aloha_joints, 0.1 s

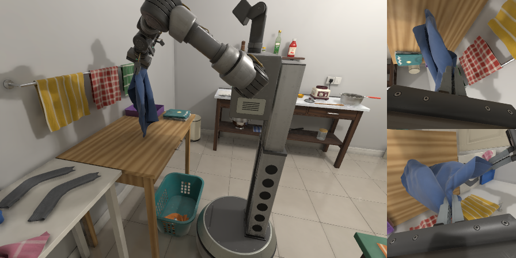R joints 119 16 -105 50 -72 49 134, 675 -126 595, 11 56 -82, -10 83 56, 5. L joints 128 18 -117 94 -38 10 92, 646 34 560, 48 -45 -75, 88 21 44, 3. Torso joints 793. Base. Camera 129 993 714, 18 -89 -42, -98 -21 2
[2.235, 0.314, -2.042, 1.633, -0.672, 0.172, 1.601, 0.03, 2.075, 0.283, -1.829, 0.874, -1.253, 0.848, 2.330, 0.04, 0.793, 0.000, 0.000, 0.000]

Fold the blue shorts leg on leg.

[2.295, 0.243, -2.071, 1.568, -0.753, 0.212, 1.565, 0.00, 2.076, 0.284, -1.827, 0.874, -1.253, 0.847, 2.332, 0.00, 0.793, 0.000, 0.000, 0.000]
